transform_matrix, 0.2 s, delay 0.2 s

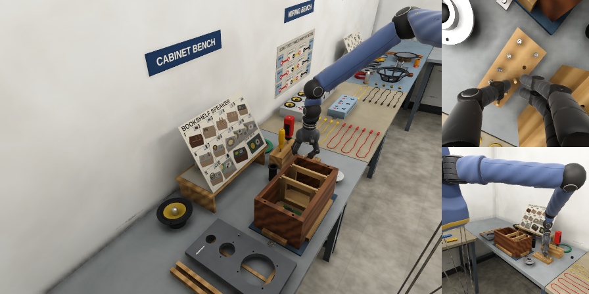R 607 -542 44, 3 1 -100, 93 36 4, 15, tips 0 -20 177, 15 18 178, -15 18 178. Base. Camera 437 629 890, 40 -73 -56, -90 -44 -6
matrix: -0.364 0.931 0.033 0.607 0.931 0.364 0.015 -0.542 0.001 0.036 -0.999 0.044; gripper: 0.015; thumb: 0.000 -0.020 0.177; index: 0.015 0.018 0.178; middle: -0.015 0.018 0.178
base: 0.000 0.000 0.000

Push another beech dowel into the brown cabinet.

matrix: -0.364 0.931 0.036 0.607 0.931 0.364 0.015 -0.542 0.001 0.039 -0.999 0.040; gripper: 0.013; thumb: 0.000 -0.018 0.177; index: 0.015 0.016 0.178; middle: -0.015 0.016 0.178
